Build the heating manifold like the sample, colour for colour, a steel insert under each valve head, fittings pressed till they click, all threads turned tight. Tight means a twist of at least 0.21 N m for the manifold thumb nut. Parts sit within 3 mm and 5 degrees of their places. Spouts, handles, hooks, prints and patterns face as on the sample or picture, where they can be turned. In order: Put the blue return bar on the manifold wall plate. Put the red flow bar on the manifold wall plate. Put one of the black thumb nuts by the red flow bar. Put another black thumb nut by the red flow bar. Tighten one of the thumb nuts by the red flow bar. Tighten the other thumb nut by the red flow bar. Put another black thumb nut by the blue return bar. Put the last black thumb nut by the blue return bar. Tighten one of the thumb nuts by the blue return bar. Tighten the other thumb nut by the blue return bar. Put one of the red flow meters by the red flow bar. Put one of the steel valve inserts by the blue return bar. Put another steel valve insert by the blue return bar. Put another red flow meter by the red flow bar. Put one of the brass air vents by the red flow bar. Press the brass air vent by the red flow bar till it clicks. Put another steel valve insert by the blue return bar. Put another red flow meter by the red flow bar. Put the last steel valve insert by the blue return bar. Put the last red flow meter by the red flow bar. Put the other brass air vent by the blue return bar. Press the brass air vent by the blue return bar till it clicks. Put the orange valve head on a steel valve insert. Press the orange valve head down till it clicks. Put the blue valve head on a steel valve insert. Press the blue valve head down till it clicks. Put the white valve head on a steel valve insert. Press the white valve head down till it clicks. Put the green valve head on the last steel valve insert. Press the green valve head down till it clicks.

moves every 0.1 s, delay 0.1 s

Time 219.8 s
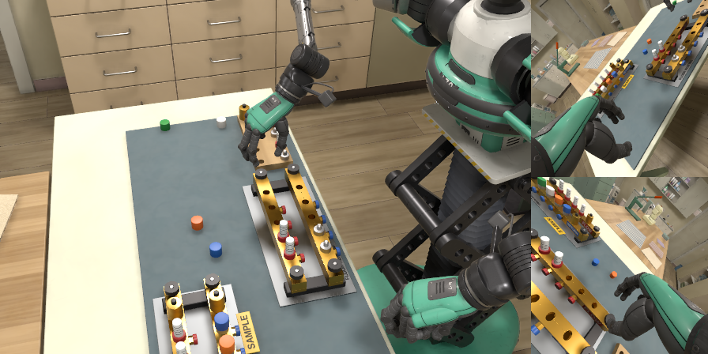C541 R499698512498600499412498452042t515518624i524575626m506575626r490540566l478540559e529637609 L558692389500600500598500480042t515482624i524425626m506425625r491460566l479461560e662639402

R488507556l501499501e534503546
R489507556e537502543
R490507557
R489507557
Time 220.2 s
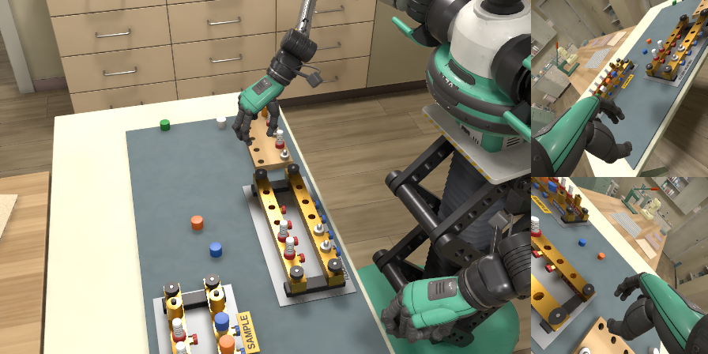C541 R495701535498600499412497452042t516518624i524575626m506575626r490540566l479539560e544638627 L558692389500600501598500480042t515482624i524425626m506425625r491460566l479461560e662639402

R488507557501500499500
R488507556
R489507556
R490508556
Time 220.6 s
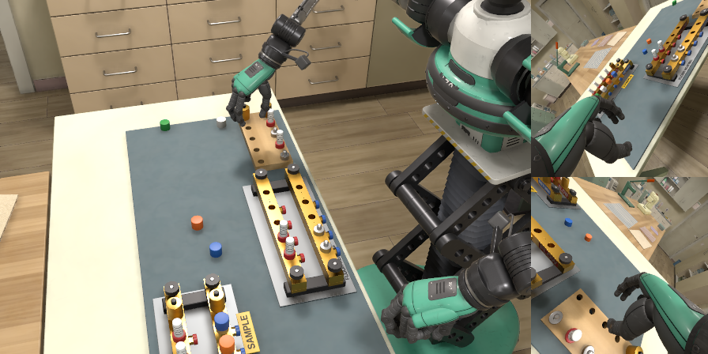C541 R490704558498600499412498452042t516518624i524575626m506575626r490540566l479539560e561639638 L558691389500600500598500480042t515482624i524425626m506425625r491460566l479461560e662639402

R489508556
R490509551
R491511544
R494512531500500499500
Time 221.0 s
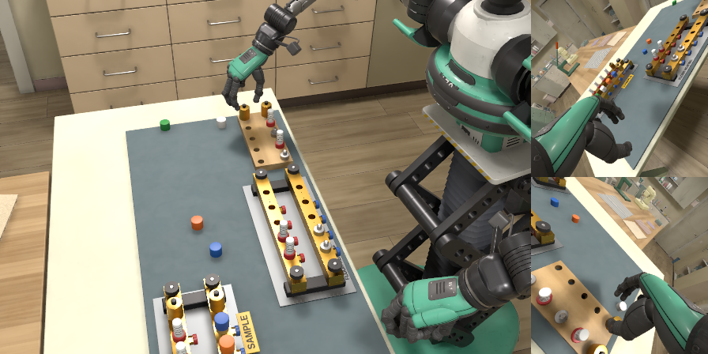C541 R486707576498600499412498453042t515518624i524575626m506575626r490540566l479539560e570640642 L558691389500600500598500480042t515482624i524425626m506425625r491460566l479461560e662639402

R497513518
R499510507
hold
hold
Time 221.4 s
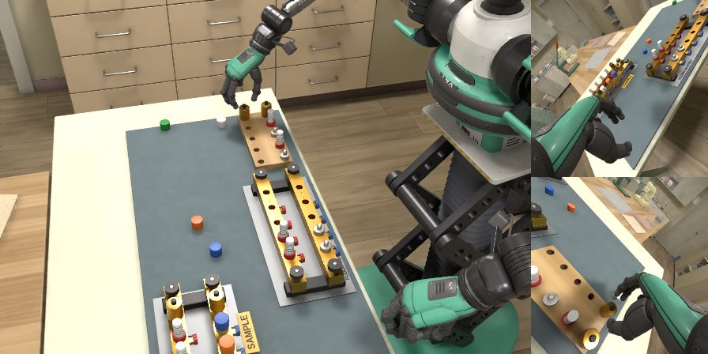C541 R485712583499600499412499453042t516518624i524575626m506575626r490540566l479539560e573640642 L558691389500600500598500480042t515482624i524425626m506425625r491460566l479461560e662639402

hold
R500505498i499499500m500499500
R500510497t500505499i499497499m500497499r500500499l500500499
R501513498t499502500i500497500m500497500r500500499l500501500
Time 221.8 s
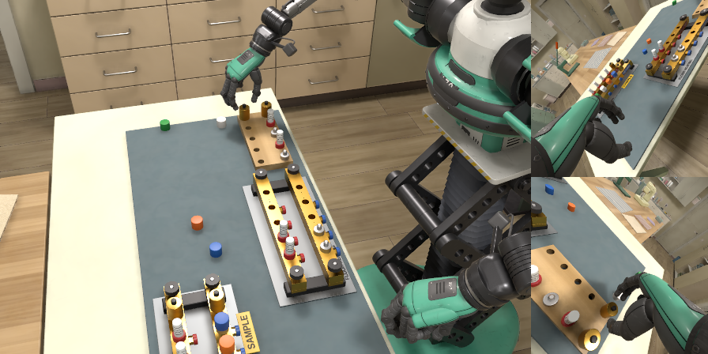C541 R485714582499600499412499453040t516519624i524574625m506574625r490540566l479539560e572640642 L558691389500600500598500480042t515482624i524425626m506425625r491460566l479461560e662639402

R500512499t500502500i500498500m500498500
R500508500t500505500i500497500m500497500r500500499l500500499
R500504500t500503500i500496500m500495500r500500501l500499500
Rt500503500i500495500m500495500r500500501
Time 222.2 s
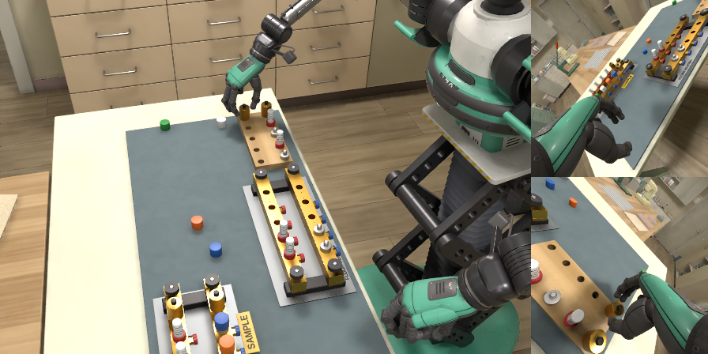C541 R485717582499600499412499453032t515524624i524570625m506570625r490540565l479539559e570640642 L558691389500600500598500480042t515482624i524425626m506425625r491460566l479461560e662639402

Rt500503500i500495500m500495500l500500501
Ri500495500m500495500
Rt500503500i500495500m500495500
Rt500503500i500495500m500495500
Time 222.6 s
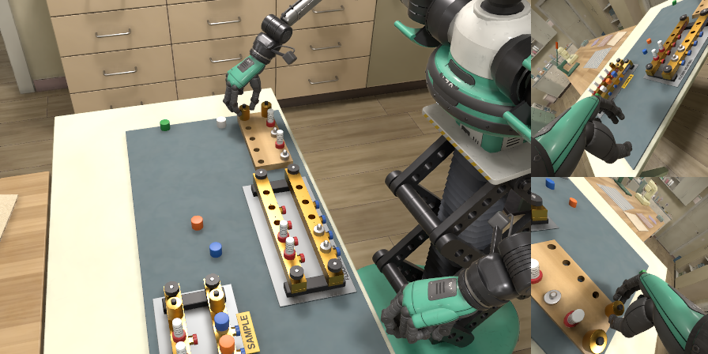C541 R485717582499600499412499453024t515526624i524564625m506565626r490540566l478539560e570640642 L558691389500600500598500480042t515482624i524425626m506425625r491460566l479461560e662639402

Rt500499500i500495500m500500499
Rt499500500i500499500m500498499
R500496500t500506499i499498499m500496498r500500499l501500499
R500490500t501512497i499496498m500493498r500500497l501500497
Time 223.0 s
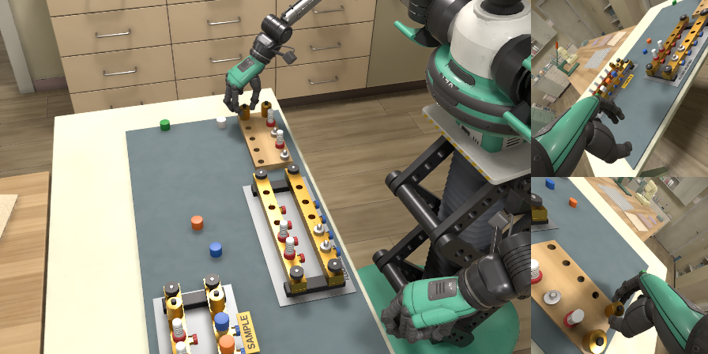C541 R485717582499600499412499453023t515525624i524562626m506564625r490540566l479539560e570640642 L558691389500600500598500480042t515482624i524425626m506425625r491460566l479461560e662639402

R500482499m500495498
R501476497m499494499r500500497l501500497
R503474486t501511498i499495499m499494498r500500497l501500497
R505476471t501512497m499493497r500500497
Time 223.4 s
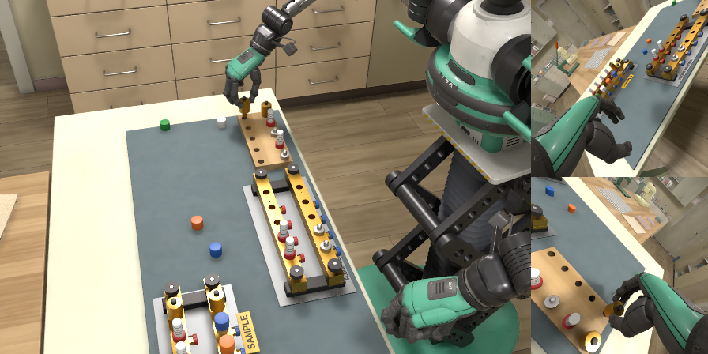C541 R485709580499600499412499453021t515527624i524562625m506563626r490540562l479539556e572639642 L558691389500600500598500480042t515482624i524425626m506425625r491460566l479461560e662639402

R507482457t501514497i499493498m500492497r500500497l500500498
R508488449r500500497l500500498
R509492445l500500498
R510493444500500501500r500501497l500501498
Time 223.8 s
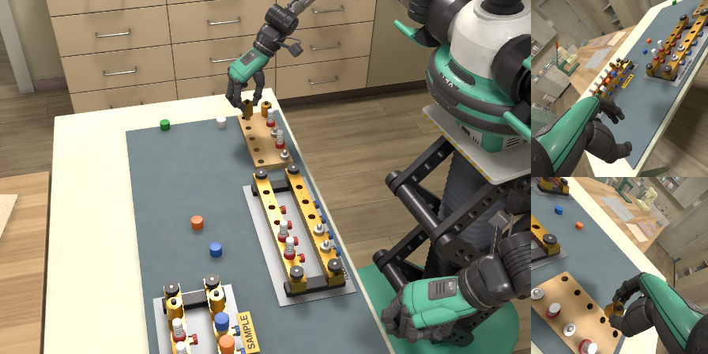C541 R489703561499600499412499453021t516527624i524562625m506563626r490540559l479539553e563639639 L558691389500600500598500480042t515482624i524425626m506425625r491460566l479461560e662639402

R510493444e461497480
R510494445
R509493445
R511495444i499494498r499501499l500501499
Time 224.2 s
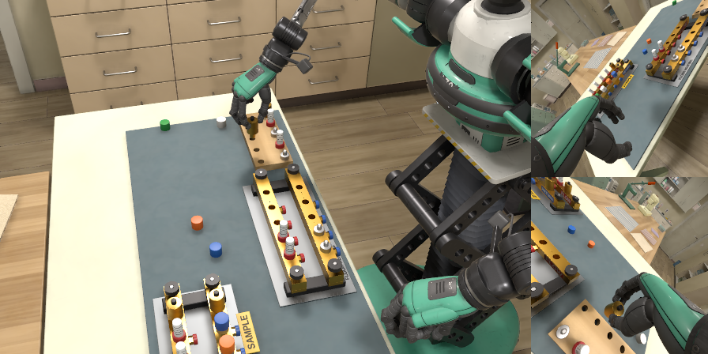C541 R493701539499600500412499453021t516527624i524562625m506563626r490541557l479540552e547638629 L558691389500600500598500480042t515482624i524425626m506425625r491460566l479461560e662639402

R511493444e460494461
R510493444
R510494445r500502499l500501500
R510496446
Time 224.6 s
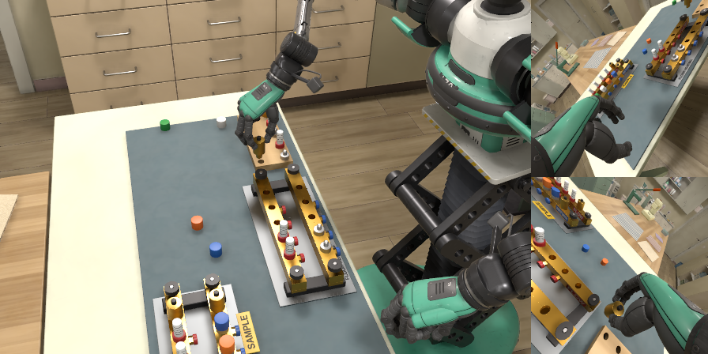C541 R497699516499600500412499453021t516527624i524562625m506563626r490542556l478541551e531636612 L558691389500600500598500480042t515482624i524425626m506425625r491460566l479461560e662639402

R509501452499500501500
R507508461e483503463
R505513475e489503473
R503514489e495505486
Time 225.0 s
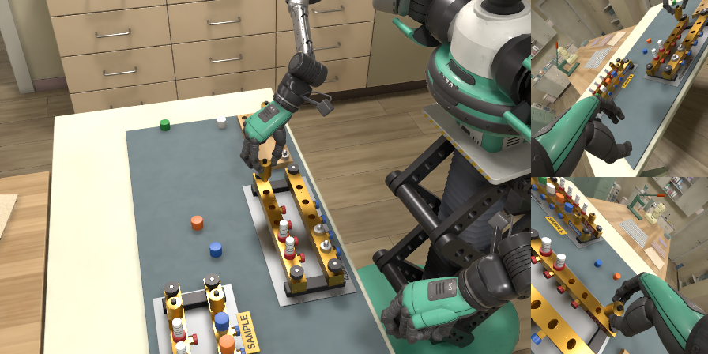C541 R500700501498600499412498453021t516527624i524562625m506563626r490543556l478542551e524637600 L558691389500600500598500480042t515482624i524425626m506425625r491460566l479461560e662639402

R501513498
hold
hold
hold
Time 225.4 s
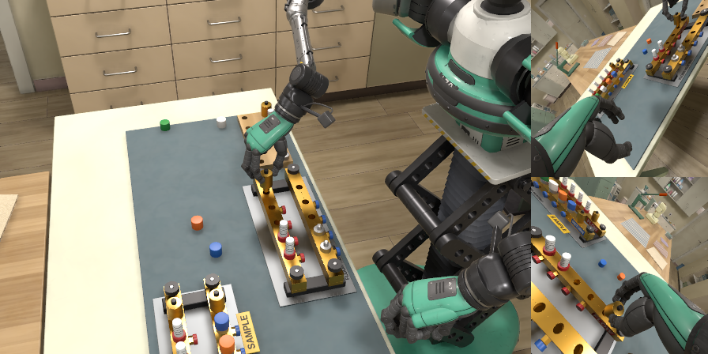C541 R500704499498600499412498453021t516527624i524562625m506563626r490543556l478542551e523639596 L558691389500600500598500480042t515482624i524425626m506425625r491460566l479461560e662639402

R501501500
R501502500
R501504500
R500505500
R500507500
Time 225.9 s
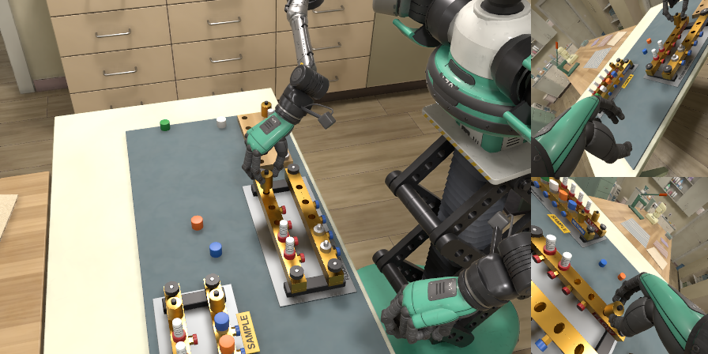C541 R500706499498600499412498453021t516527624i524562625m506563626r490543556l478542551e523640596 L558691389500600500598500480042t515482624i524425626m506425625r491460566l479461560e662639402

R500506500
hold
hold
R500500501
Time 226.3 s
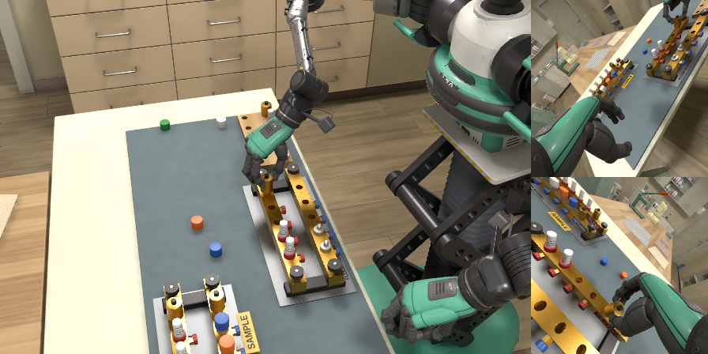C541 R500708499498600499412498453021t516527624i524562625m506563626r490543556l478542551e523641596 L558691389500600500598500480042t515482624i524425626m506425625r491460566l479461560e662639402

hold
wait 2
R500503500t500514496
R500506500t500511497i499496499m500494498
Rt500504499i500499499m500498499
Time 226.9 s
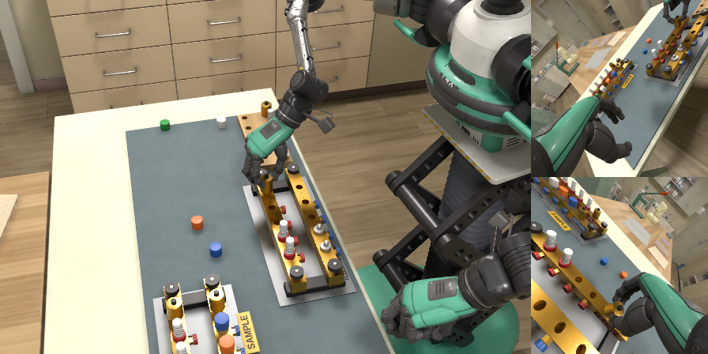C541 R500709499498600499412498453021t515527624i524562625m506563626r490543556l478542551e523641596 L558691389500600500598500480042t515482624i524425626m506425625r491460566l479461560e662639402

Rt500499500i500501500m500501500
R501499500t500499500i500501500m500501500
R500498500t500498500i500502500m500502500
R500494500501500499500t500498500i500502500m500502500
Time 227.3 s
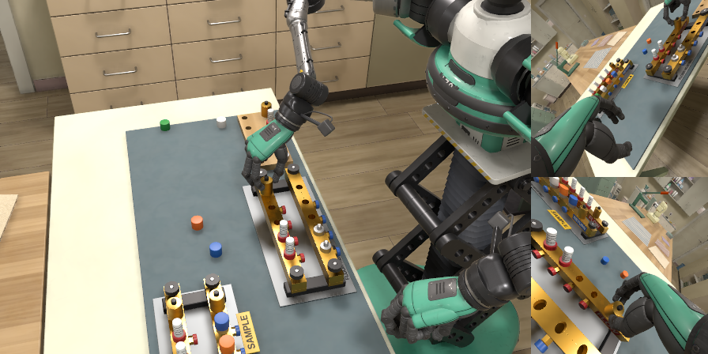C541 R500709499498600499412498453024t515525624i524563625m506565626r490543556l478542551e523642596 L558691389500600500598500480042t515482624i524425626m506425625r491460566l479461560e662639402

R500490500t500497500i500503500m500503500
R501488500t500498500i500503500m500503500
R500488500500500499500t500501500i500504500m500503499r500499502l500500503
R500492500r500498506l501498505
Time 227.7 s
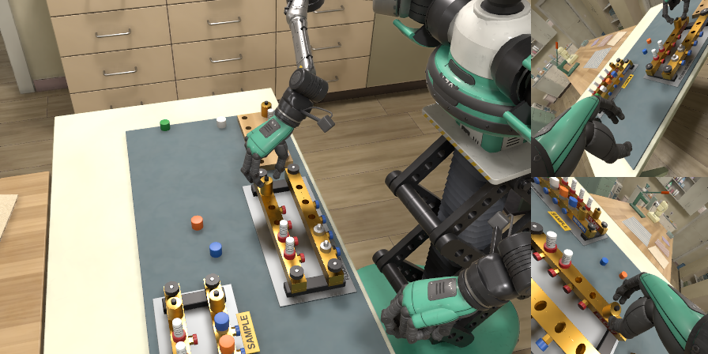C541 R500706499499600500412499453030t515522624i524567625m506568626r490543556l478542551e523640596 L558691389500600500598500480042t515482624i524425626m506425625r491460566l479461560e662639402

Rr500498505l501497505
Rr500497504l501498504
Rt500503500i500498500m500498500r500499506l500499504
Rt500508500i500492500m500492500r500500505
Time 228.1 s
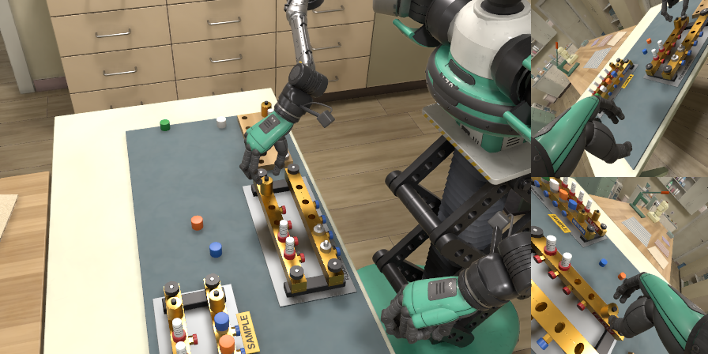C541 R500704499500600500412500453030t515524624i524569625m506569625r490540562l479539557e523640596 L558691389500600500598500480042t515482624i524425626m506425625r491460566l479461560e662639402

R500501500t500501500i500499500m500499500
Rt500506499i499497499m500498499r500501500l501500500
Rt500503500i500496500m500497500r499500500l501500500
Ri500496500r499500500
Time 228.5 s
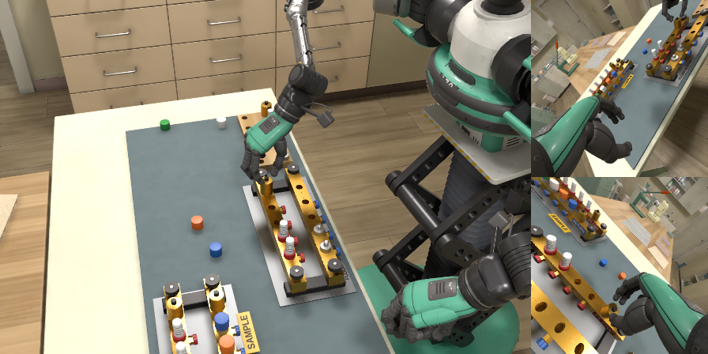C541 R500705499500600500412500453021t515530624i523565625m506566625r490540566l479539559e523640596 L558691389500600500598500480042t515482624i524425626m506425625r491460566l479461560e662639402

Rt499502501i500497501r500500501
Rt499503500i500497500m500496500
Rt500504499m500498499r501500500
Rt500502500m500498500
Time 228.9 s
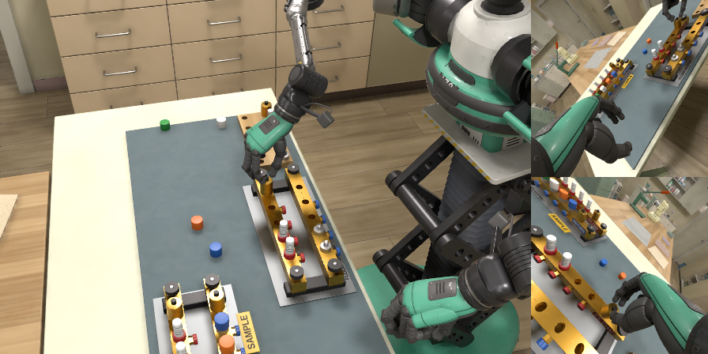C541 R500705499500600500412500453012t515533624i524560626m506560625r490540566l479539559e523640596 L558691389500600500598500480042t515482624i524425626m506425625r491460566l479461560e662639402

Rt500503499i500498499
Rt501507498i499496499m500497499r500500498l500500498
Rt500501500i500499500m499500500r499500500l500500501
R500500500t500504499i500498500m500498499r500500499l500500499
R500501500t501508498i499496499m500496499r500500497l500500498
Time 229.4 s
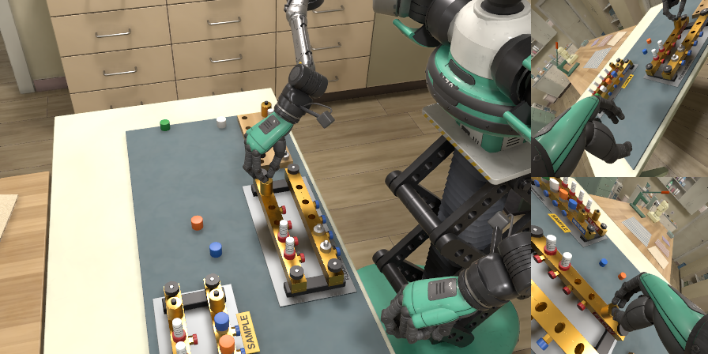C541 R500705499500600500412500453004t515538623i523557625m506558624r490540565l479539559e523640596 L558691389500600500598500480042t515482624i524425626m506425625r491460566l479461560e662639402

Rt500497501i500502501m500500501r500500501l500500501
R500502501t499494502
R500503501t499492502i501504501r500500502l500500502
R500507500t499494501
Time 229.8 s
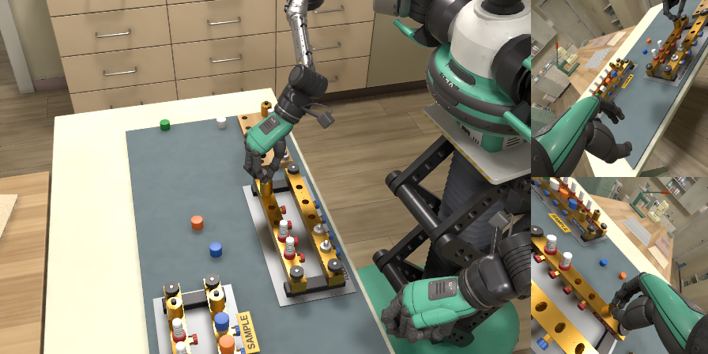C541 R500705499500600500412500453006t515537624i523558626m506558625r490540566l479539560e523640596 L558691389500600500598500480042t515482624i524425626m506425625r491460566l479461560e662639402

R500509500t500498501e499500497
R501512500t500501500
R501514501m501503502
R501516501
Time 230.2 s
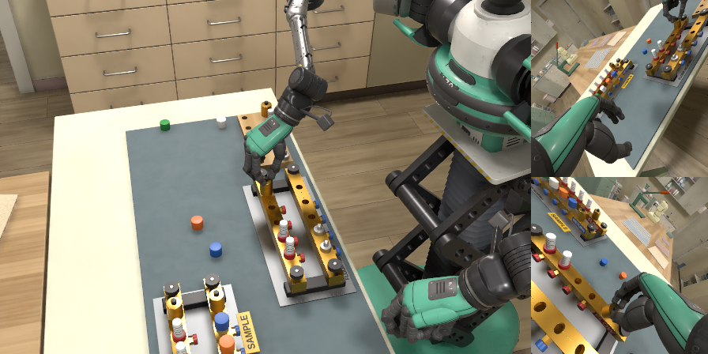C541 R500706499499600499412499453009t514533625i524559625m506556623r490540566l478539560e523640595 L558691389500600500598500480042t515482624i524425626m506425625r491460566l479461560e662639402

R501516501t501503499m501504503
R501515501m501504503
R501509501t501503500m501505504
R501502501i500499500
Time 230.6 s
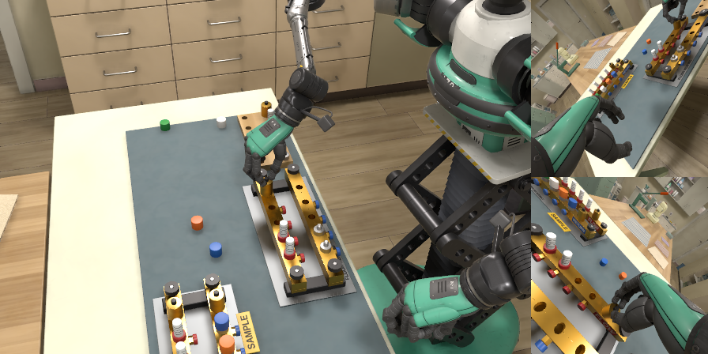C541 R500707499499600499412499453009t514533624i524559626m506556623r490540566l478539560e523640595 L558691389500600500598500480042t515482624i524425626m506425625r491460566l479461560e662639402

R501498501t501504499i499498499m500502501
R501495500t501508497i499495498m500498499r500500498l501501498
R500495500r500500497
Rt500503499i500498500m500499500l501500497
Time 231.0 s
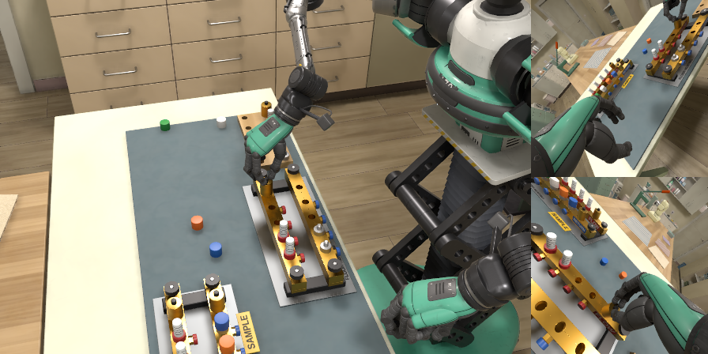C541 R500706499500600500412500453004t515538623i523556624m506557624r490540565l479539559e523639596 L558691389500600500598500480042t515482624i524425626m506425625r491460566l479461560e662639402

Rt499496502i501503502m500503502r500500502l500499501
R500499500i501504501r500500502l500500502
Rm500502501l500500502
R500496501t500495500i500505500m500505500r500500501
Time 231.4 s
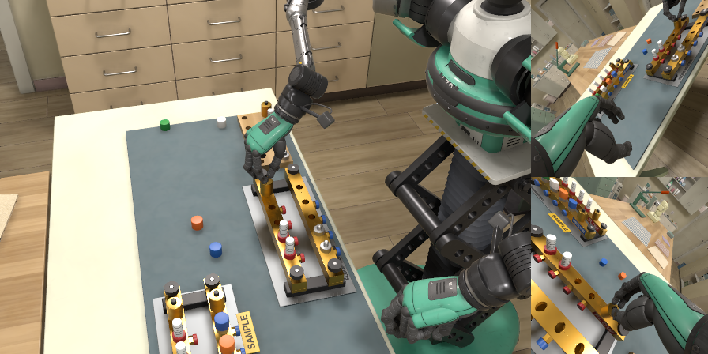C541 R500705499500600500412500453008t515536625i524558625m506558626r490540565l479539559e523639596 L558691389500600500598500480042t515482624i524425626m506425625r491460566l479461560e662639402

R500490503500499500500
R501486511500497500500t500496500i500504501
R502487524500495500500t500492500i500508500m500507500
R503493538500493500500t500488500i500511500m500511500e520495542
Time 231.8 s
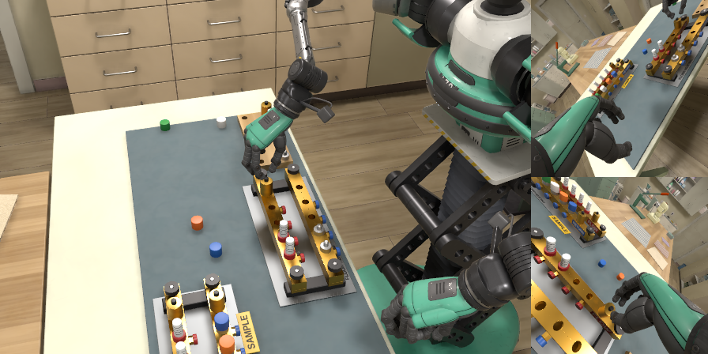C541 R500702501500600500413500451016t515532624i524562626m506563625r490540566l479539559e524638598 L558691389500600500598500480042t515482624i524425626m506425625r491460566l479461560e662639402

R504500549499490500500e530497552
R505505554499489500500
R505507555499488500500i500502500
R505507554500488500500
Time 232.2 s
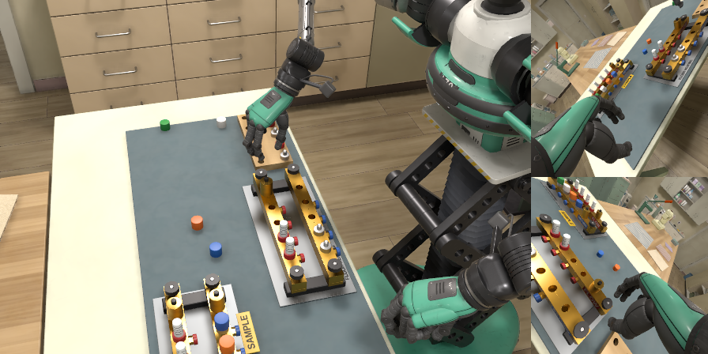C541 R502701522499600499421499439038t514520624i524573626m507573625r490540566l479539559e540638623 L558691389500600500598500479042t515482624i524425626m506425625r491460566l479461560e662639402

R504507554500487500500
R505508554500487500500
R504507554499487500500
R504509552499488500500
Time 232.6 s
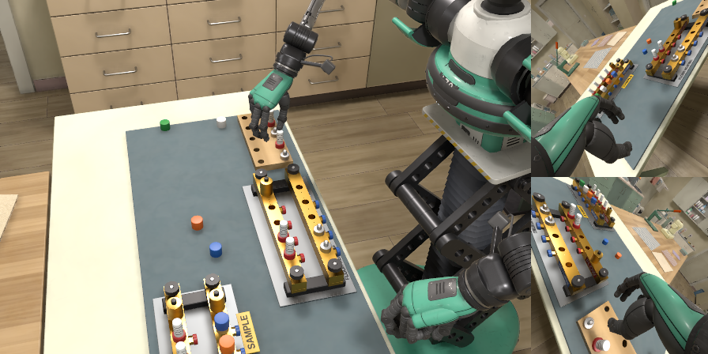C541 R504704543499600498433497426039t514520624i524573626m507574625r490540566l479539559e561639638 L558691389500600501598500480042t515482624i524425626m506425625r491460566l479461560e662639402

R504513548500489500500
R504520539500490500500
R502525526500492500500
R501526514500494501500
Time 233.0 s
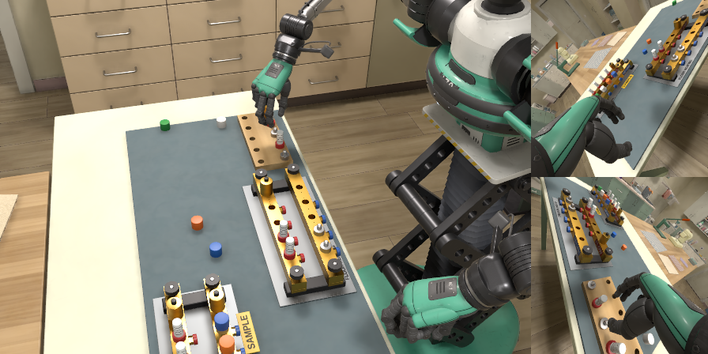C541 R505710561498600496444496418039t514520624i524573626m507574625r490540566l479539559e573640643 L558691389500600500598500480042t515482624i524425626m506425625r491460566l479461560e662639402

R500522506
R500513502501498500500
R501506500
hold
